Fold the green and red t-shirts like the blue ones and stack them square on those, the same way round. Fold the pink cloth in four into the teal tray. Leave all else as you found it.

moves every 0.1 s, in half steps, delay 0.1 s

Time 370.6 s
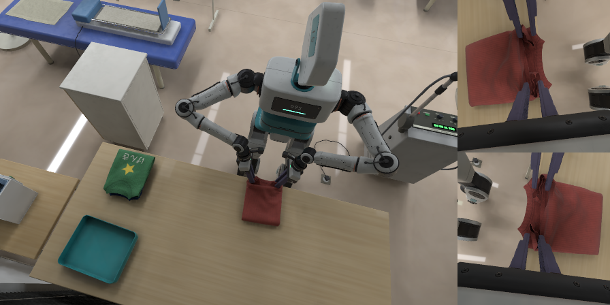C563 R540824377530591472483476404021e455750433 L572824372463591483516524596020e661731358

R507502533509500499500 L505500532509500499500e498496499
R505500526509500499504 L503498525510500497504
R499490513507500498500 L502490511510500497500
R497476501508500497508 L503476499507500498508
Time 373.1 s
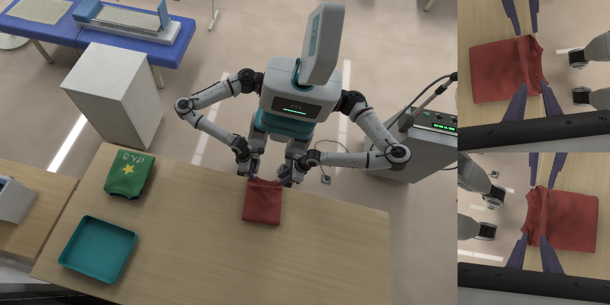C563 R539811372533594488483494402040e459744424 L571811367466594500517507598037e663721360

R491528422516500498500 L480528424516500498500
R493528441514500497500 L485528443513500499500
R497526469510502497500 L491526469509500499500
R499526487504502500500 L496528488504500500500
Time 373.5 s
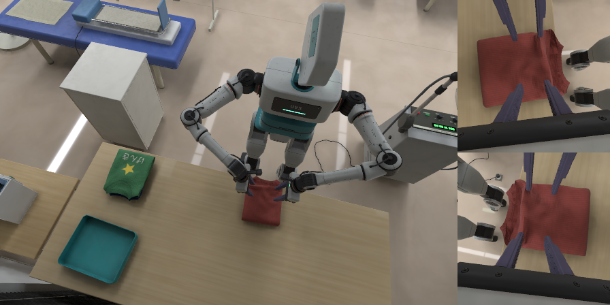C563 R537817357535594500484506402049e466747414 L567818352467594511517495598049e658729358

R498528495 L499528497
R497528497 L501528498
R500526500 L500524496
R500522500499500502504 L499522497500500500504
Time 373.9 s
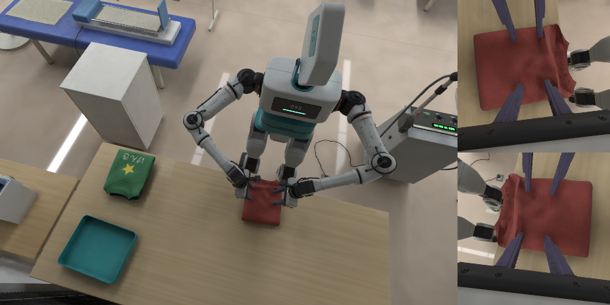C563 R537823356535594501483507402049e467749414 L567824351467594512517493598049e657732357

R500516500 L500516500
R500510500498500499515 L500510500498500499515
R499504502 L501504503e498492499
R500502506498500499511 L502502507498500499522
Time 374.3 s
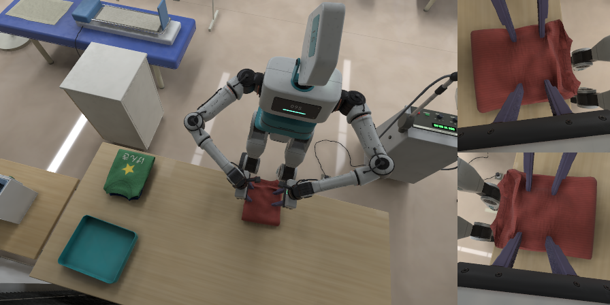C563 R537826356535594500483506402064e467750414 L567826351467594511517494598063e656733357

R502502511 L502502511
R503500514499500502512 L503502514497500501511
R502500516499500502500 L504502519
R502500516498500499511 L504502517500500500512
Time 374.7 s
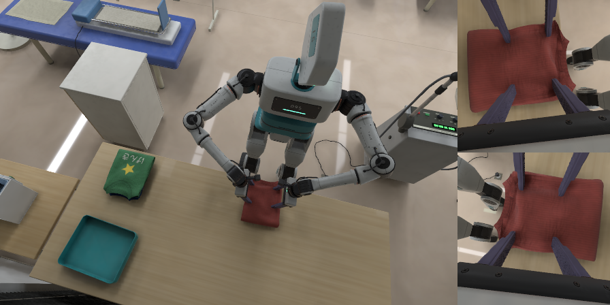C563 R538826359534594499483505402087e466750416 L567826353467594509517496598086e657732357

R502502516 L502502516
R503502514500500500512 L504502512500500500511
R503502514 L503502514500500500500
R501500513500500500511 L504502512500500500512
